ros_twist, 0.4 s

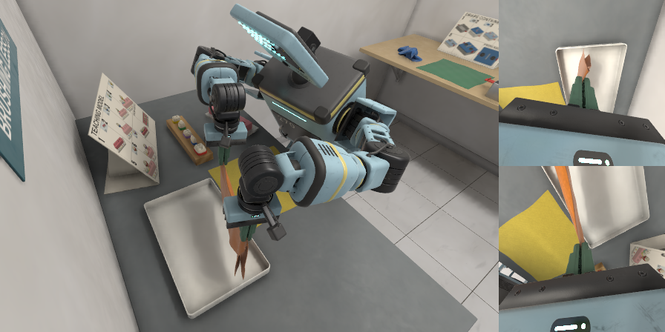R 530 47 214, 9 -4 -100, 89 -45 10, 2. L 646 281 215, 8 -4 -100, 89 -45 9, 2. Base. Camera 872 511 751, -50 -51 -70, -74 67 4

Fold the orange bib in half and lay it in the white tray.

right_twist: {linear: {x: 0.000, y: 0.000, z: 0.000}, angular: {x: 0.00, y: 0.00, z: 0.00}}
right_gripper: {position: 0.004}
left_twist: {linear: {x: 0.000, y: 0.000, z: 0.000}, angular: {x: 0.00, y: 0.00, z: 0.00}}
left_gripper: {position: 0.004}
cmd_vel: {linear: {x: 0.001, y: -0.004}, angular: {z: -0.019}}
